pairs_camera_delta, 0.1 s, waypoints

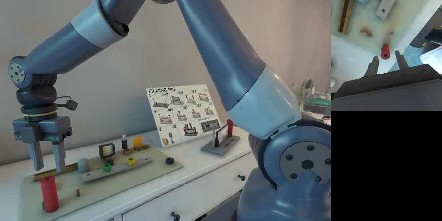R -286 135 453, 2 98 22, 99 1 -12, 48. Base. Camera 1263, -1 -98 -21

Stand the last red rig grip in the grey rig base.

position x=-8 y=+9 z=-4 rotation rx=-0.2 ry=+0.0 rz=+0.3 | base forward=+0 left=+0 turn_left=+0.0
